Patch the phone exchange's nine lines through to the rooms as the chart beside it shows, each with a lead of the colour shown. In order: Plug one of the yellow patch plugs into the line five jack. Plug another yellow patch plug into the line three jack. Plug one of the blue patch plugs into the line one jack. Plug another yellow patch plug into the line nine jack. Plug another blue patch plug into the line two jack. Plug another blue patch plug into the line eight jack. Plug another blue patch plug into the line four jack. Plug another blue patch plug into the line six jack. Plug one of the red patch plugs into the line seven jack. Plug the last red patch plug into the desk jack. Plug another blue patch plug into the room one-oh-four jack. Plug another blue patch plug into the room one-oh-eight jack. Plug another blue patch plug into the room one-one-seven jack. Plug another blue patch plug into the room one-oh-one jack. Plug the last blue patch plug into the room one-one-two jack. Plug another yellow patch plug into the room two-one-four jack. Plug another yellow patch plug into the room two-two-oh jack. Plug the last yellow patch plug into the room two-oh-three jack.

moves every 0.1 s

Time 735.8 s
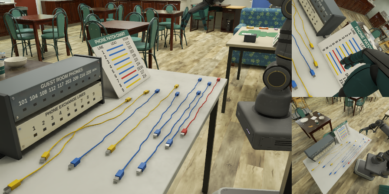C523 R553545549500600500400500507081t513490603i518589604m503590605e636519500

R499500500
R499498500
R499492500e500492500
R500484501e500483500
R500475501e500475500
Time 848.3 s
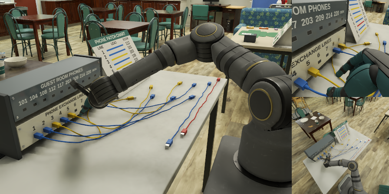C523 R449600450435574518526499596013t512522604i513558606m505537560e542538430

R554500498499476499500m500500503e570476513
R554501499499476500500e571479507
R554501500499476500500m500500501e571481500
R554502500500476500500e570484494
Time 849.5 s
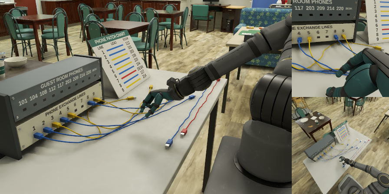C523 R499601449441574468452499588014t512521605i513558606m505537562e602524420

R552503502499475500500
R551506502499476500500
R549511502499476500500
R543517502500477500500
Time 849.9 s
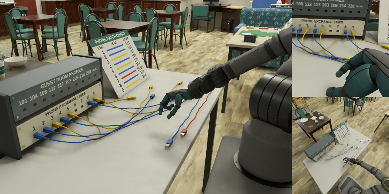C523 R518603449453574452428499569014t512521605i513558606m505537562e610525415

R532523502500479499500
R519525501500483499500
R509523501500487499500
R503518501500491500500
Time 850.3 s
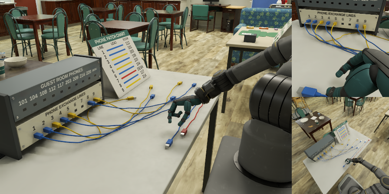C523 R525610449463574444416499554014t512521605i513558606m505537562e611531418

hold
R499505500
hold
hold
hold
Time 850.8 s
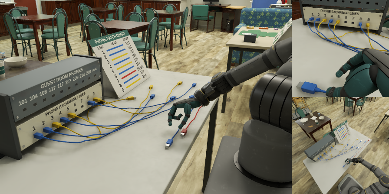C523 R525612450465574443414499552014t512521605i513558606m505537562e610534420

hold
hold
hold
R498500500
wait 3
R497502494
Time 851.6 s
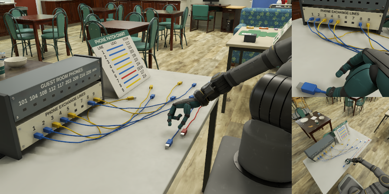C523 R525612449465574443414499552014t512521605i513558606m505537562e610534420

R494505487
R490508478499501499500
R488510474
R488513474
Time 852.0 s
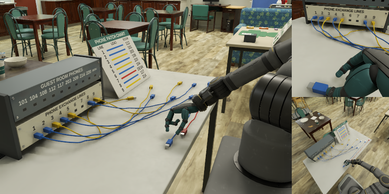C523 R522615443465574443415500552014t512521605i513558606m505537562e610534420

R490515478
R493516485
R496514492
R498510497
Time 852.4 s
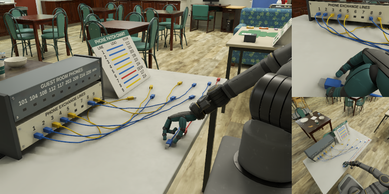C523 R520620438465574443415500553014t512521605i513558606m505537562e610537421

hold
hold
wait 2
Rt500506500i500493500
hold
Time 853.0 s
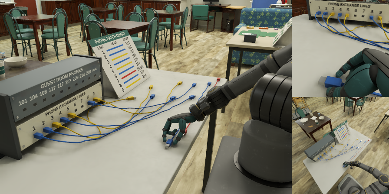C523 R520621438465574443415500553012t513522605i513557606m505537562e610538421

Rt500506500i500493500
Rt500506500i501492500
Rt500503499i501495499
Rt501507498i502491497m500500499
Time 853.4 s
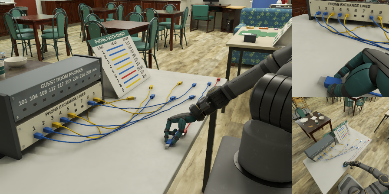C523 R520621438465574443415500553005t513526605i513551607m505537562e610537421

Rt501511496i502489495m500500497
hold
Rt501513496i501489496m500500497
Rt501512497m500500497
